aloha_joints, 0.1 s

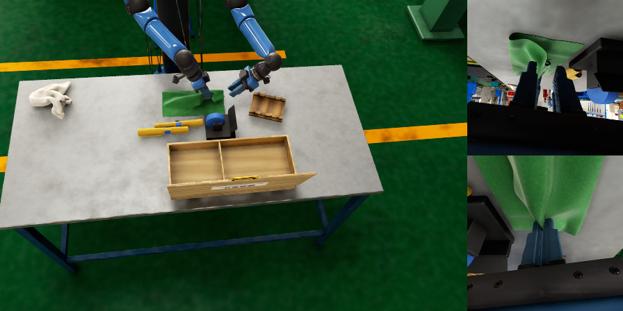R joints -30 13 77 18 -72 -65, 485 91 916, 12 41 -90, -99 0 -13, 3. L joints 19 13 72 45 -97 -110, 495 198 934, 5 -72 -69, 100 0 7, 24. Torso joints 836. Base. Camera 1534 -88 2312, -46 15 -88, 18 98 8
[0.340, 0.220, 1.261, 0.778, -1.701, -1.928, 0.26, -0.517, 0.226, 1.345, 0.319, -1.258, -1.130, 0.03, 0.836, 0.000, 0.000, 0.000]

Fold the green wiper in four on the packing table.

[0.340, 0.220, 1.260, 0.778, -1.701, -1.928, 0.26, -0.563, 0.205, 1.352, 0.202, -1.165, -1.095, 0.07, 0.836, 0.000, 0.000, 0.000]
